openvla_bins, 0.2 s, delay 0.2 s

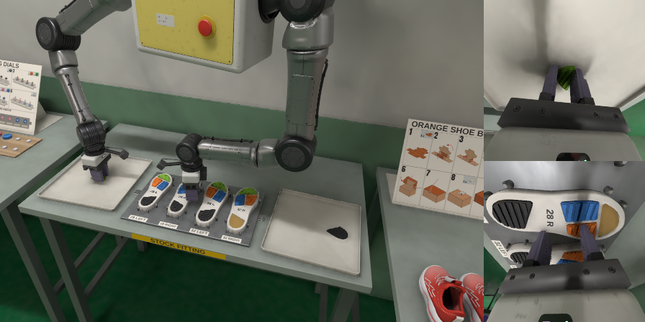R -165 102 1133, -5 82 57, -4 -57 82, 50. L -514 52 1228, -5 83 56, -19 54 -82, 25. Base. Camera 767, 5 -83 -55

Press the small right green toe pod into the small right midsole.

132 117 120 128 130 128 157 131 116 119 128 127 128 34 128 128 128
